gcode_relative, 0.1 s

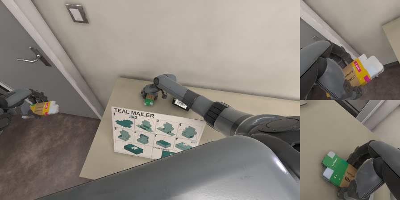R 580 -157 816, 0 0 -100, 50 87 0, 54, tips 17 11 124, 27 81 124, 6 82 124, -16 81 121. L 468 331 1124, 1 0 -100, -99 14 -1, 54, tips 17 -13 123, 27 -83 125, 6 -83 125, -16 -82 121. Base. Head -17 59. Camera 115 -19 1581, 50 -15 -85, -29 -96 0

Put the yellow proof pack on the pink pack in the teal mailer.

T1 G91 G1 X-0.7 Y0.6 Z3.0 A0.0 B0.0 C0.0 S39.2
T2 G91 G1 X0.0 Y0.0 Z0.0 A0.0 B0.0 C0.0 S38.8
